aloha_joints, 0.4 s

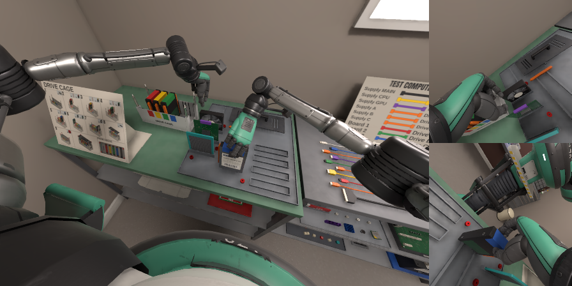R joints 71 11 -75 67 108 -100 -130, 410 45 145, 0 33 -95, -100 -1 0, 21, tips 16 30 123, 24 66 125, 6 65 125, -10 40 64, -21 39 58. L joints 98 56 -98 106 62 -64 58, 543 203 235, 0 0 -100, -100 0 0, 9, tips 15 -30 124, 15 -63 125, 6 -44 75, -10 -40 66, -21 -39 59. Torso joints 359. Base. Head 17 49. Camera 88 23 562, 61 19 -77, 28 -96 -1
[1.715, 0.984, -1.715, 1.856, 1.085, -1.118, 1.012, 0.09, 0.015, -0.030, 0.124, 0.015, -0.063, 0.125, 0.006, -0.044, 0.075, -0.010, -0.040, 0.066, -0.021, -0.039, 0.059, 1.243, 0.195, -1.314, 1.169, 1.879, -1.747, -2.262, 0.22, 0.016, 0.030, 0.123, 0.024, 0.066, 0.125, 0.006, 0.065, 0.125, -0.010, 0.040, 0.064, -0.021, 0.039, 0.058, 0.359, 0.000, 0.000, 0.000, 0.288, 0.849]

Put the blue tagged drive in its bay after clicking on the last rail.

[1.716, 0.985, -1.715, 1.859, 1.084, -1.119, 1.014, 0.09, 0.015, -0.030, 0.124, 0.015, -0.063, 0.125, 0.006, -0.043, 0.075, -0.010, -0.040, 0.066, -0.021, -0.039, 0.059, 1.252, 0.239, -1.276, 1.247, 1.897, -1.723, -2.144, 0.06, 0.018, 0.052, 0.116, 0.022, 0.054, 0.121, 0.006, 0.054, 0.120, -0.010, 0.040, 0.059, -0.021, 0.040, 0.055, 0.359, 0.000, 0.000, 0.000, 0.287, 0.847]
